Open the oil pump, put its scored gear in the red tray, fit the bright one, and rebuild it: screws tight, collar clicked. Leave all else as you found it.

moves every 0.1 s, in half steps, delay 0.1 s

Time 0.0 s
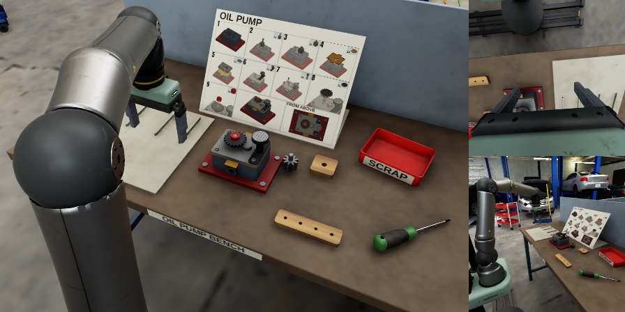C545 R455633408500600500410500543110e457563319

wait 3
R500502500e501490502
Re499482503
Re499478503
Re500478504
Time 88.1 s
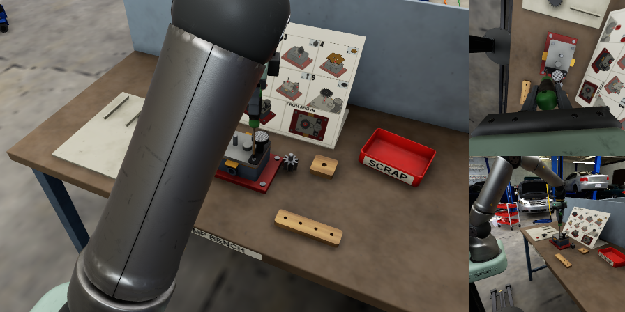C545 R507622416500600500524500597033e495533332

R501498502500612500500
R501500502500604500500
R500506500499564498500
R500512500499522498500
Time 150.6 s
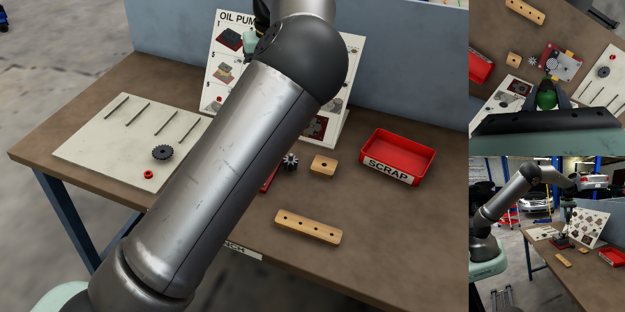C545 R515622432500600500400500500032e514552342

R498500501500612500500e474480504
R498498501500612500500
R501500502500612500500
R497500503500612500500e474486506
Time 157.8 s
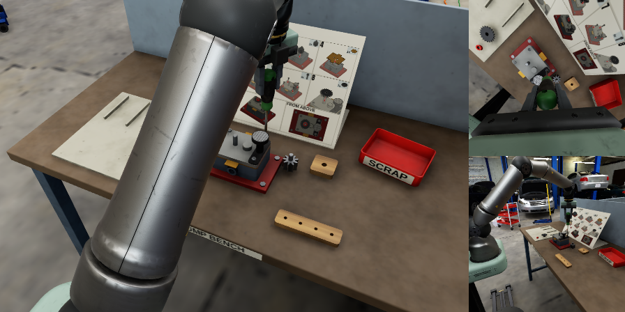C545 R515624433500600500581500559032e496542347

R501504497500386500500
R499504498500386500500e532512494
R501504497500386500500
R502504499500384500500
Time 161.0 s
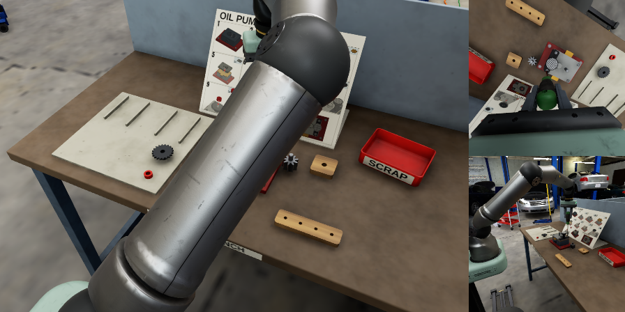C545 R515622432500600500400500500032e515552342

R498498501500612500500e474482504
R498498501500612500500
R500500500500612500500
R498500501500612500500e474484506
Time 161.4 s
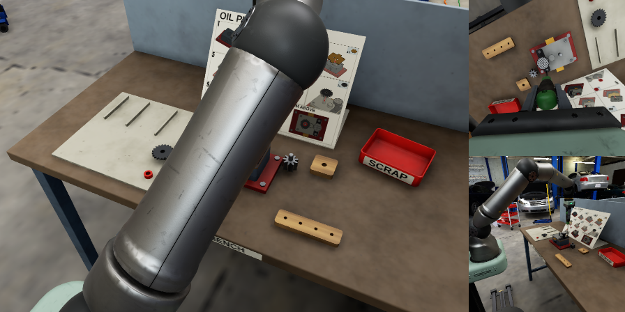C545 R515622432500600500434500575032e509548343

R499500503500612500500
R501500502500612500500
R499498503500612500500e474490506
R501498502502612499500
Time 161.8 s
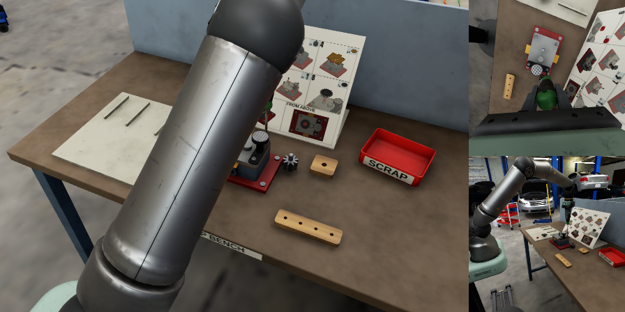C545 R515622432500600500514500599032e502544345

R503500501500612500500
R501500502500612500500
R501502502500604500500e481494507
R500506500500564500500
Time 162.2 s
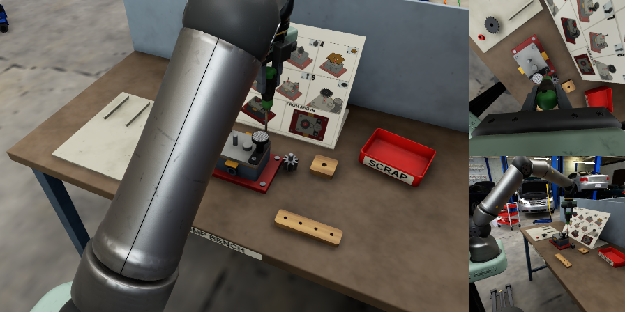C545 R515622433500600500584500555032e496542347

R500512500
R500510500
R500504500500500500500
hold
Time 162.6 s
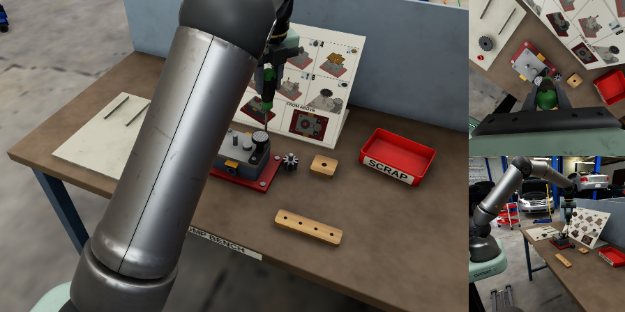C545 R515623433500600500592500538032e495542347

hold
R500504500500452500500
R499504498500404500500
R499504498500388500500e529510491
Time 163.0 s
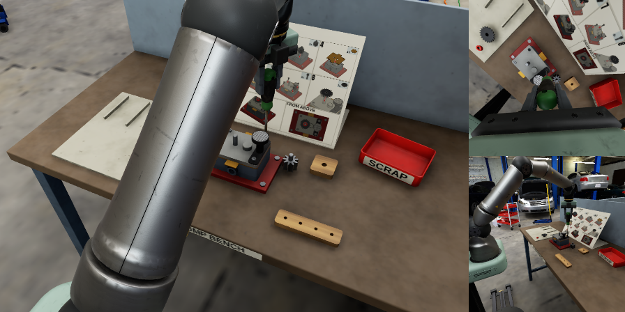C545 R515623433500600500581500559032e496542347

R499504498500386500500
R501504497500386500500
R501504497500386500500e531514492
R501504497500386500500
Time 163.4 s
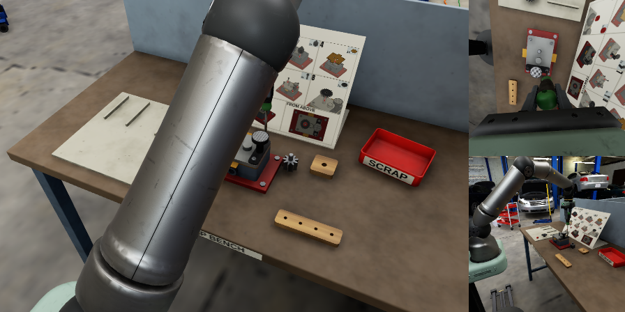C545 R515623432500600500509500600032e501544345

R504504499500386500500
R504504499500384500500e534518493
R502504499500384500500
R504504499500386500500
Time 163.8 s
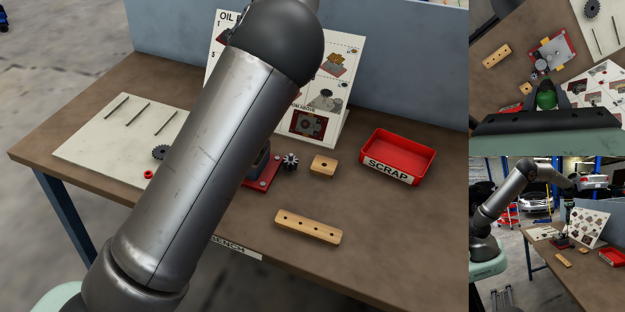C545 R515623432500600500430500571032e508547343

R502504499500386500500e532524494
R504504499500386500500
R504504500500386500500
R503504501500386500500e531528496
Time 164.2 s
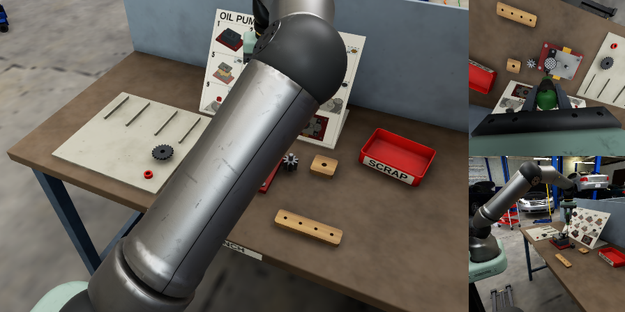C545 R515623432500600500400500494032e514552342

R503504501500386500500
R504504500501386502500
R503504501500384500500e528530500
R501504502500384500500
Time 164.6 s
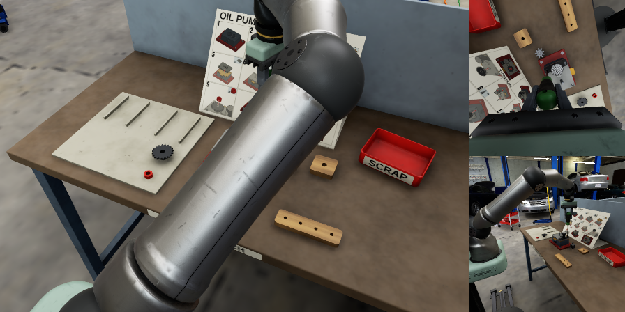C545 R516623432500600500439500421032e519557342

R503504503501386502500
R503504501501386502500e522532502
R501502502500394500500
R501496502500434500500
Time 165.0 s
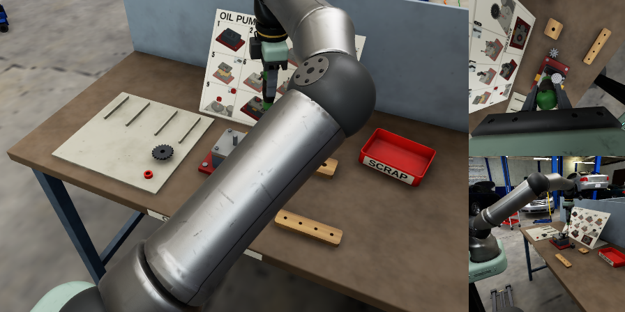C545 R516623432500600500519500402032e524563342

R502488499500484500500
R501488497500542500500e495490498
R499494498500588500500e490482497
R500500500500608500500
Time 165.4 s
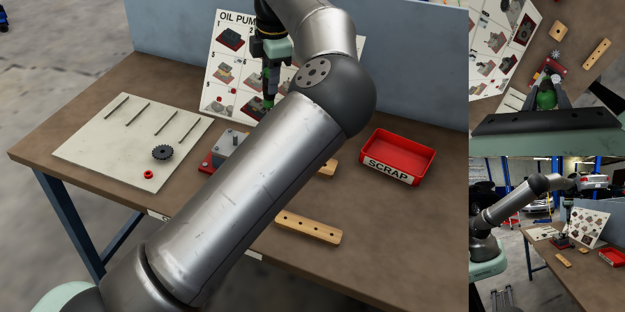C545 R516622432500600500514500401032e524563342

R499500498500612500500
R499500498500612500500e480474497
R499498498500612500500
R499498498500612500500
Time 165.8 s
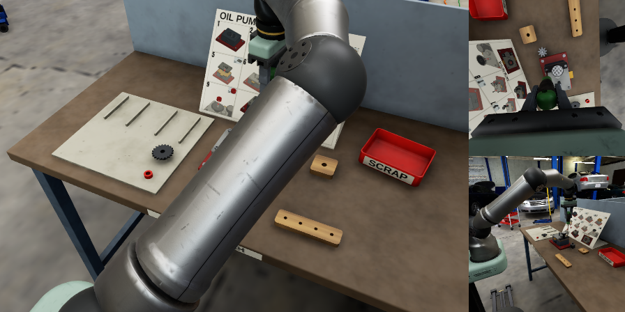C545 R516622432500600500435500424032e520558342

R497498499500612500500e478478500
R497500499500612500500
R498502501500612500500
R498498501500612500500e473480502
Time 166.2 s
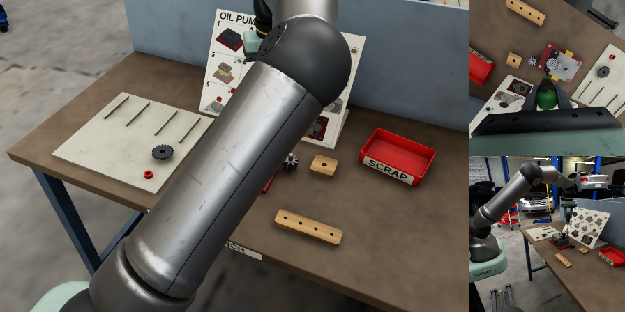C545 R515622432500600500400500500032e515552342

R498498501500612500500
R498500501500612500500
R496500501500612500500e474482506
R498500501500612500500
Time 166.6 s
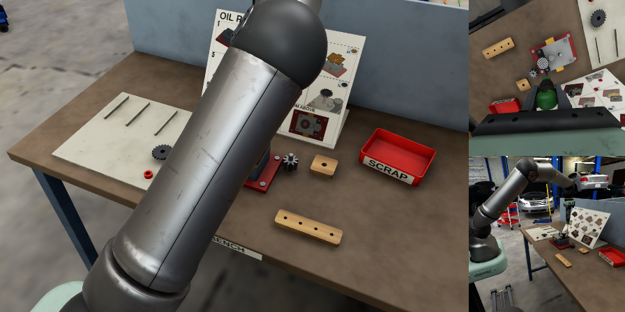C545 R515622432500600500434500575032e508547343

R501500502500612500500
R499498503500612500500e474490506
R499498503500612500500
R501500502500612500500
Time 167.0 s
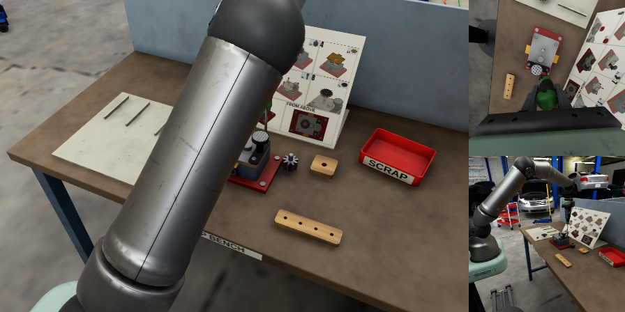C545 R515622432500600500514500599032e503545345

R501500502502612499500e477490507
R503500501502612499500
R503502501500604500500
R501506502500564500500
